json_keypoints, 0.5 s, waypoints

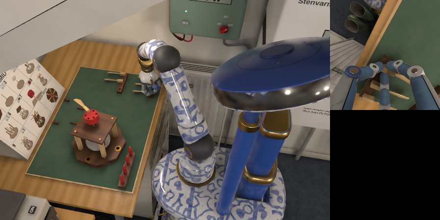R 328 -381 843, -7 0 -100, 100 0 -7, 9, tips 0 -11 146, 11 5 146, -12 6 146. Base. Camera 52 721 2062, 12 -63 -77, -98 -19 0
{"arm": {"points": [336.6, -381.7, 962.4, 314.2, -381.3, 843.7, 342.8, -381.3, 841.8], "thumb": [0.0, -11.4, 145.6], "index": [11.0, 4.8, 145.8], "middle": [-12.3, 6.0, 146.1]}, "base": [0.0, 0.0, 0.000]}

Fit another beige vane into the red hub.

{"arm": {"points": [338.0, -381.4, 977.0, 319.9, -381.0, 857.9, 339.8, -381.1, 856.6], "thumb": [0.0, -5.3, 142.3], "index": [-0.5, 1.3, 140.3], "middle": [-0.8, 2.6, 140.7]}, "base": [0.2, -0.2, 0.000]}
